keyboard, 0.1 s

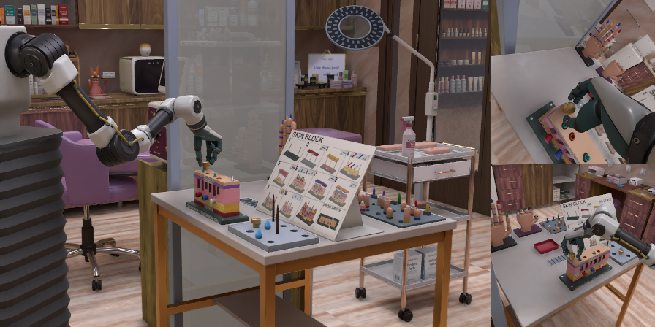R -136 429 2254, 1 100 -1, 56 0 83, 34, tips 15 22 125, 24 71 125, 7 71 125, -10 41 66, -22 39 59. Base. Camera 588, 0 19 98, 100 0 0

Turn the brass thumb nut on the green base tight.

> q11
